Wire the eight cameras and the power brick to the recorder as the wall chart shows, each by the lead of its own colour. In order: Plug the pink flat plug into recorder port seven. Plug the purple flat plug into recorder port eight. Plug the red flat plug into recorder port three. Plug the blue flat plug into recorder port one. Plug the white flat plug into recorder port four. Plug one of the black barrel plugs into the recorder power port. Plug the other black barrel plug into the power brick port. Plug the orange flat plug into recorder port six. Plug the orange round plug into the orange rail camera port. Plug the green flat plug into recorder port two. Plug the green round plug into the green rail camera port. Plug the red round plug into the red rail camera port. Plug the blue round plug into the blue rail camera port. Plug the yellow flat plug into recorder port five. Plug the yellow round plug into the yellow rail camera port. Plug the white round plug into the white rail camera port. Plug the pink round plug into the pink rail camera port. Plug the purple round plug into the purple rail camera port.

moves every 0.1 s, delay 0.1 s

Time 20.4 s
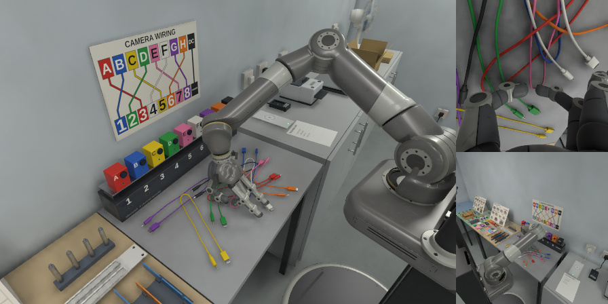C537 R502677407516598485588479457019t500478657i530618662m500521659r470618662e571563450

Ri500506494r500506494
hold
R500497500
R501493500t500504501m500497500
R501487501t500505499i500505495m500496498r500505495
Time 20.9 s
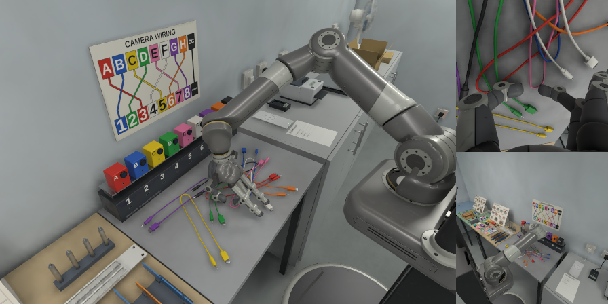C537 R502676407516598485588479457025t500472658i530619662m500521660r470619662e572562450

R502482503500501500500t500505500i500506495m500497500r500506495
R505482510500502501500t500503499i500505495m500497499r500505495
R508486518500502501500t500505498i500502498m500493497r500502498e518492507
R510493521t500500499i500503497m500499500r500503497e517496508
R509497519500501500500t500503499i500498501m500495498r500498501e514497506
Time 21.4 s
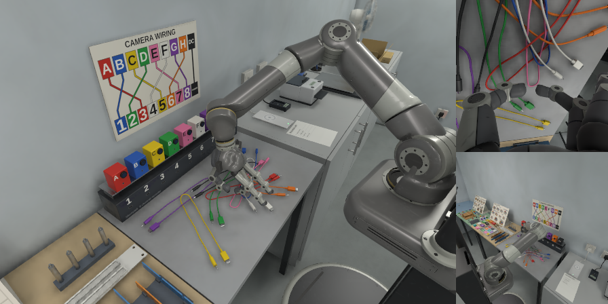C537 R505668414514598485587481455012t500479657i530622659m500515658r470622659e580557452

R506499514501501500500t500501501i500503498m500504502r500503498e510498504
R504499508t500501501e505499502
R502500504e502499501
R500500501500500500500m500502501
hold
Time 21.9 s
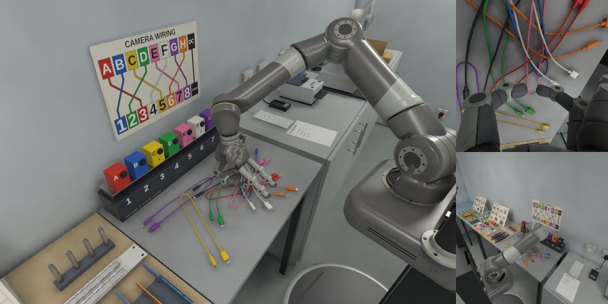C537 R507668418514598485587481454015t500479657i530625657m500518660r470625657e583556453

R500500500
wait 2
R499505498502499503500t500501500m500499500
R498510495504498507500
R498512494504498508500
R498512495503498508500
R498512497502499505500
